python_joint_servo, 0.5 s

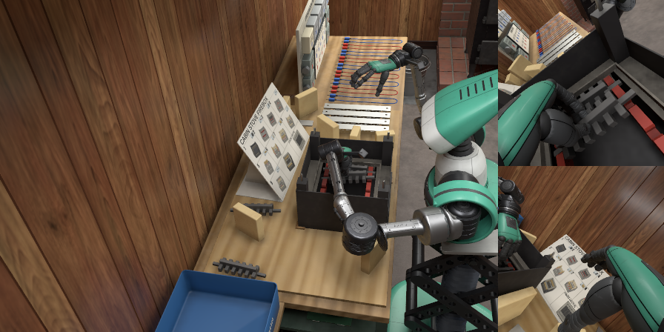R joints 25 48 53 124 99 -97 -8, 362 -362 314, 47 33 -82, 68 46 57, 96, tips 15 -12 123, 21 106 124, 4 106 125, -13 107 122, -28 104 102. L joints 99 28 -81 101 113 -63 -23, 403 -82 140, -11 -6 -99, 8 99 -7, 6, tips 14 -37 125, 19 -59 126, 4 -58 124, -12 -56 121, -27 -56 109. Torso joints 226. Base. Camera 258 1339 1360, 26 -73 -63, -96 -25 -11
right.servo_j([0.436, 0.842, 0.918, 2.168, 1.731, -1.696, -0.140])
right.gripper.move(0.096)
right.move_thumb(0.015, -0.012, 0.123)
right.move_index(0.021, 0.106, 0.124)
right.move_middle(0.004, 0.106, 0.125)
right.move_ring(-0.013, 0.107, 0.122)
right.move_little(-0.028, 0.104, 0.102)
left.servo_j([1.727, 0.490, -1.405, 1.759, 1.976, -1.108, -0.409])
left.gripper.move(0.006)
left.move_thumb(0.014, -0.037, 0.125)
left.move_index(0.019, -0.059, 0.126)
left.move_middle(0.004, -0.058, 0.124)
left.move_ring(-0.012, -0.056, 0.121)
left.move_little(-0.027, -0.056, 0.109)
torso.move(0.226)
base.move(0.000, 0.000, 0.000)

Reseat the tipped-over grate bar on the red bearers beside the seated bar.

right.servo_j([0.435, 0.841, 0.917, 2.163, 1.730, -1.696, -0.144])
left.servo_j([1.713, 0.488, -1.415, 1.759, 1.960, -1.098, -0.412])
left.gripper.move(0.000)
left.move_thumb(0.019, -0.071, 0.109)
left.move_index(0.020, -0.038, 0.117)
left.move_middle(0.004, -0.053, 0.122)
left.move_ring(-0.012, -0.052, 0.120)
